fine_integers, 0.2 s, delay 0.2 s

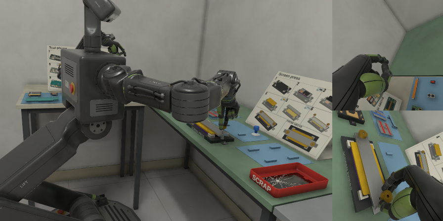R 426 -337 70, 2 -3 -100, 84 54 0, 20, tips 15 30 124, 24 64 125, 7 67 125, -10 43 56, -22 41 51. L 326 468 231, 31 15 -94, -85 -39 -34, 0, tips 33 -78 94, 29 -110 121, 5 -40 64, -10 -37 59, -22 -38 55. Base. Camera -331 -1019 403, 55 78 -28, 83 -55 8
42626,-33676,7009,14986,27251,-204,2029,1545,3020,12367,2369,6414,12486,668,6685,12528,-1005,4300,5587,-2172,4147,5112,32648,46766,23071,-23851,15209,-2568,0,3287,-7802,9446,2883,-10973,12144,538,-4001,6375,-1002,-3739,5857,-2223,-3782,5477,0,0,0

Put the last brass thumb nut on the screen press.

42675,-33508,7013,14984,27252,-203,497,1643,3919,12167,2335,6291,12451,654,6003,12260,-1037,4246,5604,-2098,4059,5185,32635,46767,23075,-23868,15217,-2564,0,3322,-7782,9510,2880,-10956,12117,537,-3993,6373,-1004,-3741,5846,-2203,-3791,5479,0,0,1
